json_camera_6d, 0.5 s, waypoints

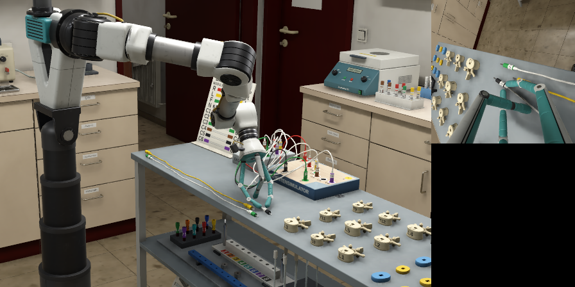R 144 180 2010, 19 92 -34, -27 38 88, 41, tips 0 53 154, 11 7 199, -12 7 199. Base. Camera 763, 2 -96 -28
{"arm": {"position": [0.144, 0.180, 2.010], "rotation": [-0.943, 0.079, -0.322, -0.270, 0.380, 0.885], "gripper": 0.041, "thumb": [0.000, 0.053, 0.154], "index": [0.011, 0.007, 0.199], "middle": [-0.012, 0.007, 0.199]}, "base": [0.000, 0.000, 0.000]}

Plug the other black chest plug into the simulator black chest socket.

{"arm": {"position": [0.144, 0.191, 2.009], "rotation": [-0.946, 0.083, -0.314, -0.263, 0.371, 0.890], "gripper": 0.040, "thumb": [0.000, 0.053, 0.154], "index": [0.012, 0.007, 0.201], "middle": [-0.011, 0.008, 0.201]}, "base": [0.000, 0.000, 0.000]}
